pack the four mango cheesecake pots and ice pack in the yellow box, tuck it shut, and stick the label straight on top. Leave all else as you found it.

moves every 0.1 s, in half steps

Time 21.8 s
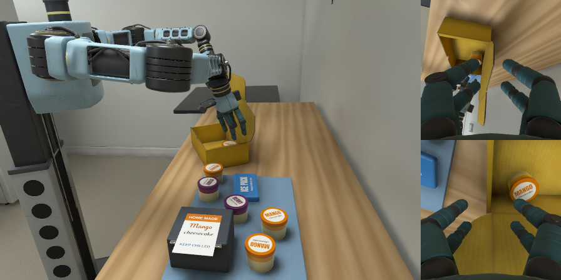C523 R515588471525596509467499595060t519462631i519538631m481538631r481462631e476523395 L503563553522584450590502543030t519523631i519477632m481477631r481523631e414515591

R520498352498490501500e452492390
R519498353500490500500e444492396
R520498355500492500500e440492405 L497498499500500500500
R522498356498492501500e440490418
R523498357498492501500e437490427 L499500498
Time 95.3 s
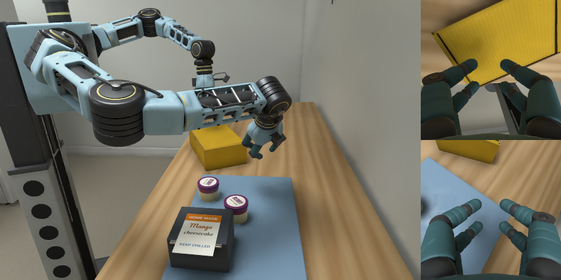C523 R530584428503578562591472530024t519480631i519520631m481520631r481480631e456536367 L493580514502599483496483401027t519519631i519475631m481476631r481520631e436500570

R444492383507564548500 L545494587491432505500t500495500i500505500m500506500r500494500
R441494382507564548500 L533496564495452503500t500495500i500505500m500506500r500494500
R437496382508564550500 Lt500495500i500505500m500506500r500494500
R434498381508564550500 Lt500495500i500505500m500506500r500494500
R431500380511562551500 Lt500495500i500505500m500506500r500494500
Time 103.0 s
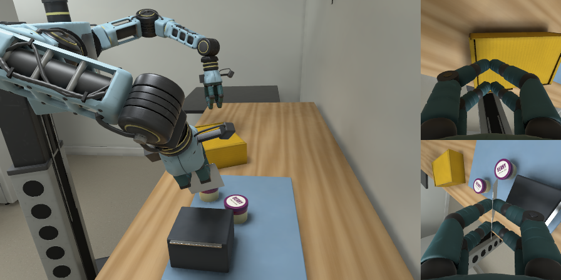C523 R489567373515573566523562425000t519496631i519509631m481507631r481495631e409501348 L500580525506598481528480406000t519505630i519492630m481493630r481506630e434501573

R500486556484458452500
R500488556483458455500
R500492556483458455500
R503494557482456456500
R503498557480456456500
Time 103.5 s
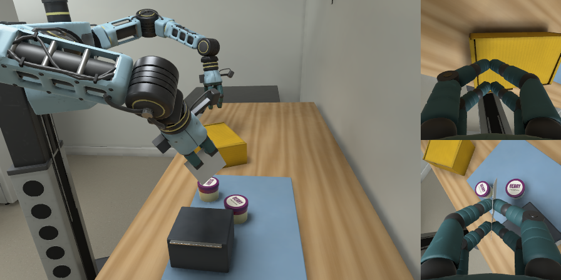C523 R490565385521576562565537434000t519496631i519509631m481507631r481495631e405501348 L500580525506598481528480406000t519505630i519492630m481493630r481506630e434501573

R501498558480456456500
R501498558480456456500
R501498558480456456500
R501498558480456456500
R501500558480456456500 Lt500498500
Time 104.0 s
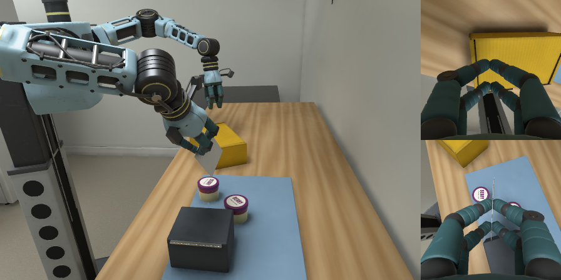C523 R491565398526578557591501458000t519496631i519509631m481507631r481495631e405502348 L500580525506598481528480406000t519505630i519492630m481493630r481506630e434501573

R501500558480456456500
R501500558479456459500
R501498558477456460500 Lt500497499
R501498558475456461500
R500500556474456462500 Lt500498499
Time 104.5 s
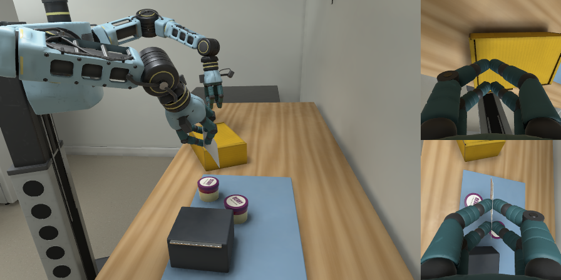C523 R492565411532578553594466494000t519496631i519509631m481507631r481495631e408503348 L500580525506598481528480406000t519504631i519491631m481493630r481506630e434501573

R501500558474454462500
R501500558474454462500
R501498558474454462500
R500500556472456463500
R500500556472456463500
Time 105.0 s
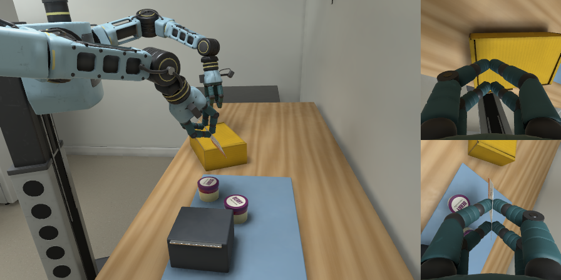C523 R493566423537579549575444535000t519496631i519509631m481507631r481495631e416506347 L500580525506598481528480406000t519504631i519491631m481493630r481506630e434501573

R501500558472456463500
R501500558472454463500
R501500558471454465500
R501502558467454467500
R501502558466456468500
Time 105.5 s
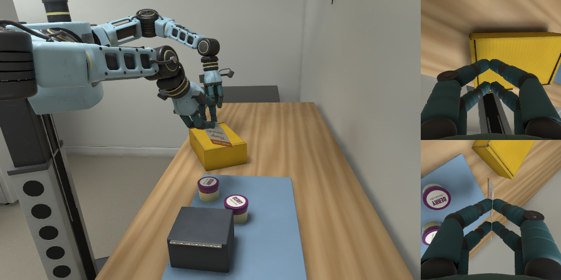C523 R494566436542579544540440570000t519496631i519509631m481507631r481495631e428512349 L500580525506598481528480406000t519504631i519491631m481493630r481506630e434501573

R503504557466456468500
R500504556467456470500
R500504556467454470500
R500504556466454468500
R501504558464454469500
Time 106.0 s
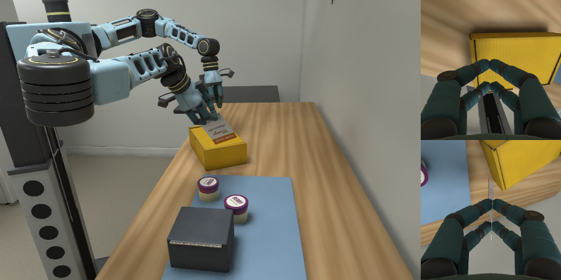C523 R495567447546580539502455589000t519496631i519509631m481507631r481495631e444524355 L500580526506598481528480406000t519504631i519491631m481493630r481506630e434501573

R501504558464456469500i500493497m500494497r500508495
R501504558466456468500
R500504556466456468500
R500504556467454470500
R500504556465454471500
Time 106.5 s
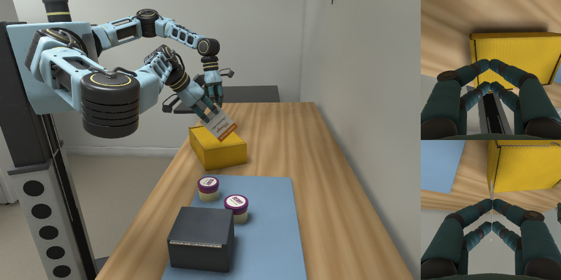C523 R496569461553578534459488590000t519496631i519509631m481507630r481495630e457533367 L500580526506598481528480406000t519504631i519491631m481493630r481506630e434501573

R502504555463456472500r500507497
R500504556459456474500
R501504558459456476500
R501504558457456477500
R502504555457458477500
